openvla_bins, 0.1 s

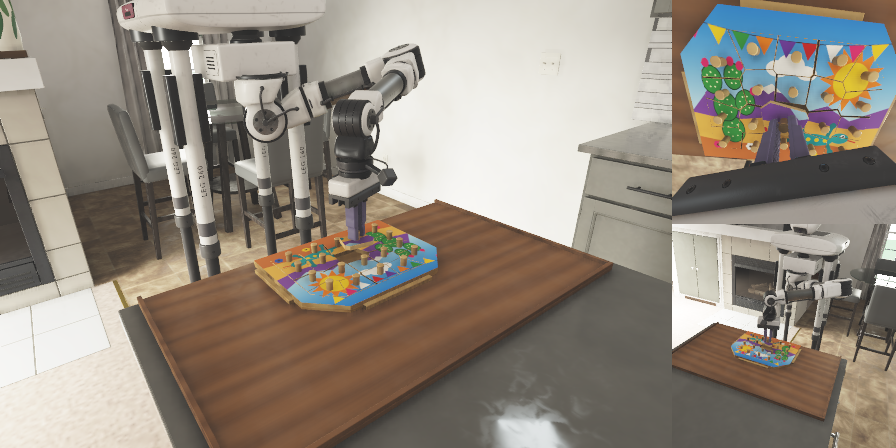R 41 15 861, 4 91 41, -59 35 -73, 13. Base. Camera 1358, -4 -91 -40

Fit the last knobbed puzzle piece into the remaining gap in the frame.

127 134 130 127 124 127 18 128 128 128
